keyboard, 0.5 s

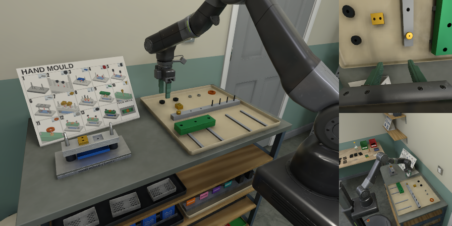R -13 373 872, 0 100 0, 46 0 -89, 56. Base. Camera 499, 1 48 88, 100 -3 0

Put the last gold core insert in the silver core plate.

> d65 f37 w77
